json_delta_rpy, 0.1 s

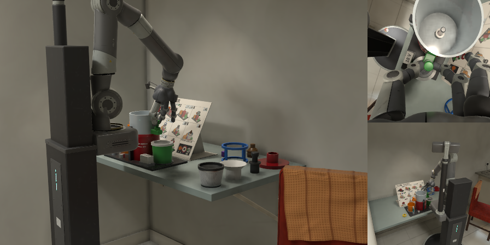R 363 114 942, -9 33 -94, 89 45 7, 16, tips 0 -21 175, 30 94 176, 0 18 177, -30 95 176. Base. Camera -757 -1759 1317, 55 82 -17, 83 -56 -1

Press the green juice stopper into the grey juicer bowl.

{"arm": {"position": {"x": 0.1, "y": 0.2, "z": -3.5}, "grip": 0.01}}
